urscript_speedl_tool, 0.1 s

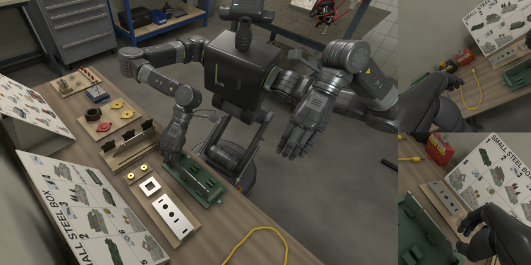R -57 647 449, -5 100 -7, -45 -9 -89, 14, tips 15 32 124, 24 61 125, 7 61 125, -10 41 66, -22 39 59. L 262 440 385, 0 100 0, 60 0 80, 96, tips 15 12 123, 21 -106 124, 4 -106 125, -13 -107 122, -28 -104 102. Base. Camera 1598, 3 75 67, 100 -4 0

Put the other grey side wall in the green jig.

speedl(in_tool([-0.195, -0.068, -0.001, 0.06, 0.10, -1.19]), a=5) # right
rq_move(217) # right
set_thumb([0.000, 0.000, 0.000]) # right
set_index([0.000, 0.000, 0.000]) # right
set_middle([0.000, 0.000, 0.000]) # right
set_ring([0.000, 0.000, 0.000]) # right
set_little([0.000, 0.000, 0.000]) # right
speedl(in_tool([0.000, 0.000, 0.000, 0.00, 0.00, 0.00]), a=5) # left
rq_move(0) # left
set_thumb([0.000, 0.000, 0.000]) # left
set_index([0.000, 0.000, 0.000]) # left
set_middle([0.000, 0.000, 0.000]) # left
set_ring([0.000, 0.000, 0.000]) # left
set_little([0.000, 0.000, 0.000]) # left
set_base([0.000, 0.000, 0.00])
